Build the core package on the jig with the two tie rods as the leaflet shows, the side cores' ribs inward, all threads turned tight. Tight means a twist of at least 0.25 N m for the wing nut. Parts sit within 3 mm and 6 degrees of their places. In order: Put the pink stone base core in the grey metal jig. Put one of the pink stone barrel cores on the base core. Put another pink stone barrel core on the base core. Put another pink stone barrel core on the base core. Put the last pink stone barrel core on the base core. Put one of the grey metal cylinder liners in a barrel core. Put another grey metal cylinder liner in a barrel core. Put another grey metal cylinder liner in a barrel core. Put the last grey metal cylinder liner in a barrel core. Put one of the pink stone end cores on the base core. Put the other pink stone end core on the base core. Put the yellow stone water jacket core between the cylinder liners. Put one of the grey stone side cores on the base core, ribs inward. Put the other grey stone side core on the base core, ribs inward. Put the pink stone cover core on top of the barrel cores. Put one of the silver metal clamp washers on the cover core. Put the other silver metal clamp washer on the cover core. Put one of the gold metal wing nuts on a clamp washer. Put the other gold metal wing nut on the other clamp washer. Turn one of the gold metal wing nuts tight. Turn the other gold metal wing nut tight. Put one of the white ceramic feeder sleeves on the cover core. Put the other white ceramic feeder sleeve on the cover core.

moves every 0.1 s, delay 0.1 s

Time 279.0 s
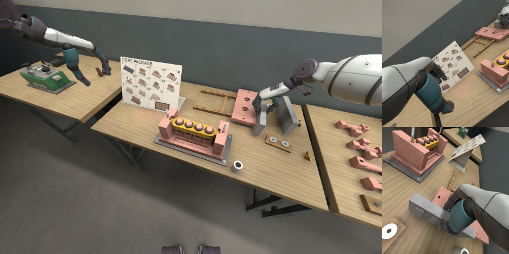C551 R603628383513599495407514535025t521536653i529581654m506581655e656536279 L403566371501600500452500412069t521487653i529397655m506397655e334525251 E500551

L457480509500502501500
L470487506
L482493504
L492496502
L498498500500500500500
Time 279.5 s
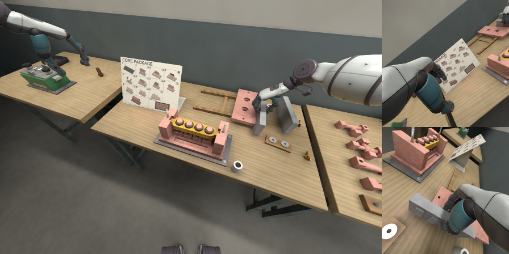C551 R603628383513599495407514535025t521536653i529581654m506581655e656536280 L386559374500600500450500413069t521487653i529397655m506397655e334525248 E500551

hold
hold
R500491500
R500480500
R499461500
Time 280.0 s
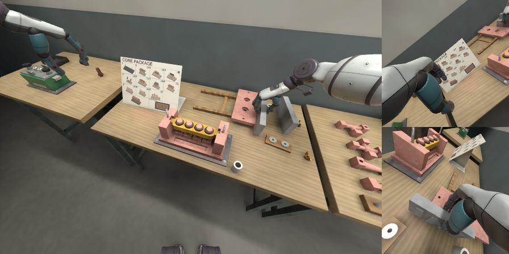C551 R603627383513599495407514535025t522536653i529581654m506581655e655536279 L386559374500600499450500413069t521487653i529397655m506397655e333525248 E500551

R496447499501501500500
R482442496501508500500 L499500498
R468450494500515500500e503480493
R456458492500519500500e501477495
R451463491500522500500e500479498
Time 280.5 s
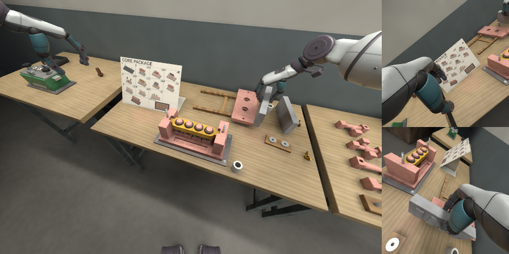C551 R595604381512599493413514548024t522536653i529581654m506581655e658529275 L386559374500600499450500413069t521487653i529397655m506397655e333524248 E500551

R449463491500524500500e496477501
R449466489500524501500e493478506
R447473489500524501500e490477510
R445481489501525500500e486478516
R445489489501526500500e480477522
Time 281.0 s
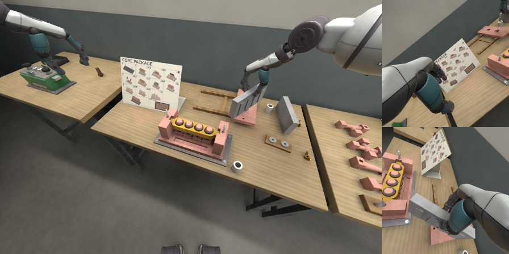C551 R568590376508599488442514580024t522536653i529581654m506581655e655518277 L386559374500600500450500413069t521487653i529397655m506397655e333525248 E500551

R445492489500526500500e476479527
R444492490500526501500e471478531
R444491490501526501500e464477535
R445493488501526500500e459478537
R445492488500526500500e453480539
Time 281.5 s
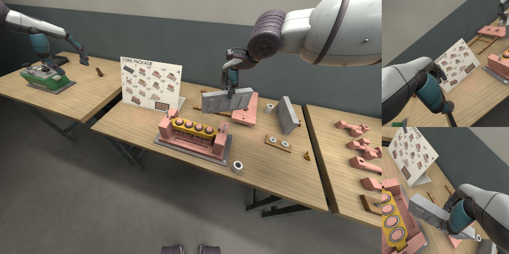C551 R539588370502599486485514598024t522536653i529581654m506581655e641507291 L386559374500600499450499413069t521487653i529397655m506397655e333525248 E500551

R444493489500526500500e447481540
R446494490500526500500e443481538
R454498491500522499500e447484532
R465502492500517499500e456492525
R481505495500509500500t501527491m501489495e475498514
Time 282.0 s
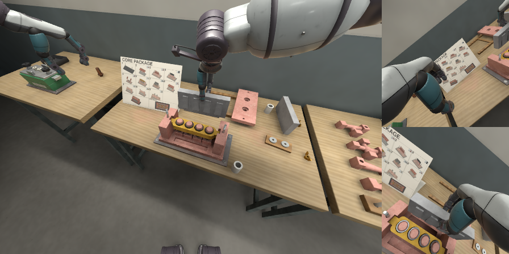C551 R512588365496599487528514595024t522536653i529581654m506581655e616498310 L386559374500600499450499413069t521487653i529397655m506397655e334525248 E500551

R494505498e491503506
R502502500500500500500e499501501
hold
R501497499
R499496499
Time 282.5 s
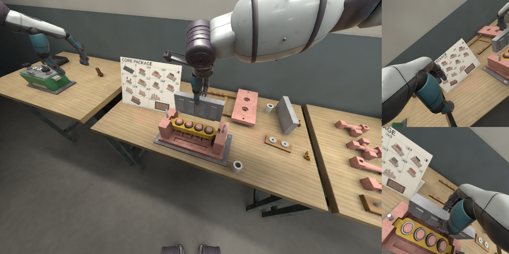C551 R509591364495599487533514593024t522536653i529581654m506580654e608498315 L386559374500600499450499413069t521487653i529397655m506397655e333525248 E500551

hold
hold
hold
hold
hold
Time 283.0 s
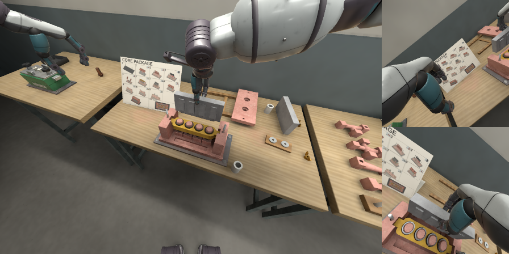C551 R509591364496599487533514593024t522536653i529581654m506580654e609498315 L386559374500600499450500413069t521487653i529397655m506397655e333525248 E500551

hold
R500495498
hold
hold
hold
R500497499501500500500
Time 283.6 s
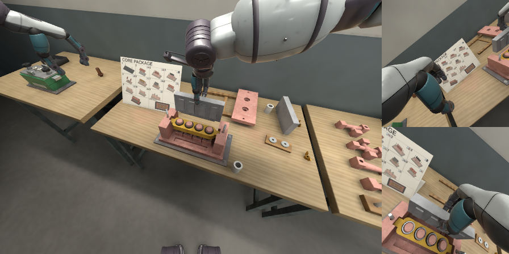C551 R509591364496599487533514593024t522536653i529581654m506580654e609498315 L386559374500600499450500413069t521487653i529397655m506397655e333525248 E500551

R499498497504499500500
R499499496504498500500
R499500497503499500500
R500501498
R500501499
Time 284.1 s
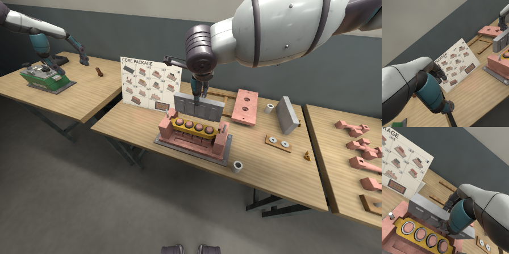C551 R508592363496600492531509594024t522536653i529581654m506580654e609499315 L386559374500600499450500413069t521487653i529397655m506397655e333525248 E500551

R500500500
R500500500e499499500
R500500499e498499500
Re499500500
hold
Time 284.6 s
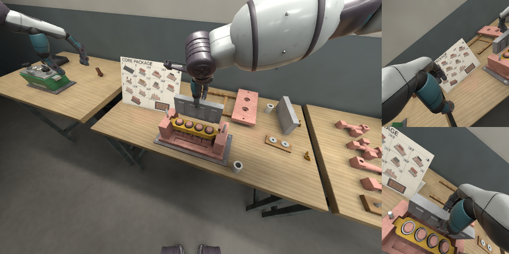C551 R508595363496600492532509594024t522536653i529581654m506580654e609500315 L386559374500600499450500413069t521487653i529397655m506397655e333525248 E500551

hold
hold
hold
R500507500500499500500e498504502
R500520500e496509505
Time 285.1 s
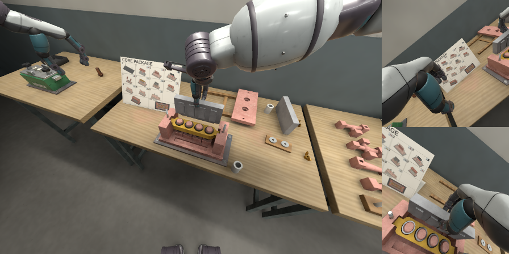C551 R508595363496600492532509594024t522536653i529581654m506580654e609500315 L386559374500600499450500413069t521487653i529397655m506397655e333525248 E500551

R500536500e494518509
R500543501501499500500e495523510
R500539500e494524510 Le500499499
R500528500e495518507
R500515499e497511504
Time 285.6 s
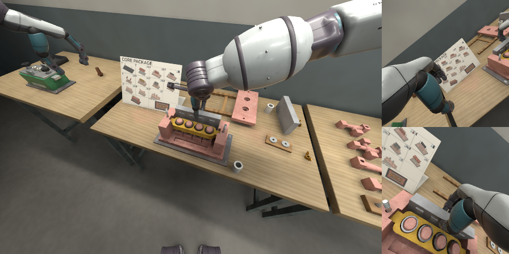C551 R508614363496600492530509595024t522536653i529581654m506581654e606510320 L386559374500600499450499413069t521487653i529397655m506397655e333524248 E500551

R501510498e498508503
R501504499e499503501
R502505499e499503501
Re499503501
hold
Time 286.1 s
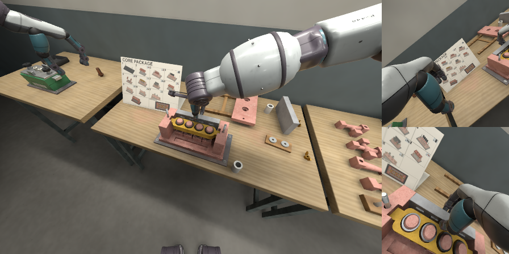C551 R508620363496600493530508595024t522536653i529581654m506580654e605514322 L386559374500600500450500413069t521487653i529397655m506397655e334524248 E500551

hold
Rt500526491i501482494m500489496
R500501499t500520494i501486496m500492497
Rt500507498i500495499m500497499
R500500499t500499500i499500500m501500500
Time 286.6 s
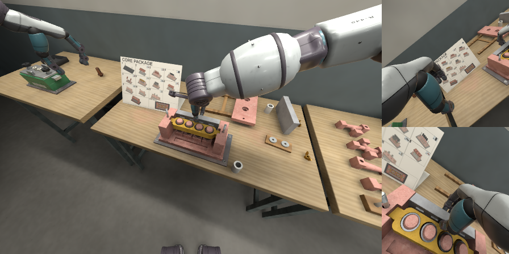C551 R508620363496600492530509595024t522536653i530581654m506581654e605514321 L386559374500600500450500413069t521487653i529397655m506397655e334524248 E500551

Ri499500500
R500500499t500499500i499501499m500500499
Rt500499500m500501499
R500500499t500496500i500502499m500503499
R500498500t500495500i500504500m500504500
